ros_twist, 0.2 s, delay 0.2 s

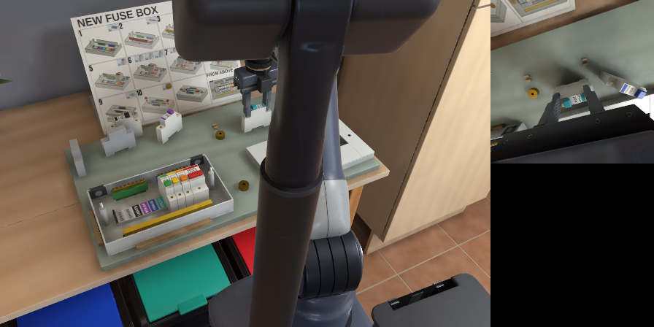R 579 -97 85, 0 0 -100, 11 -99 0, 44. Camera -290 292 806, 66 -28 -70, -36 -93 3

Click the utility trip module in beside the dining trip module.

twist: {linear: {x: -0.117, y: 0.194, z: 0.130}, angular: {x: 0.00, y: 0.00, z: 0.94}}
gripper: {position: 0.034}
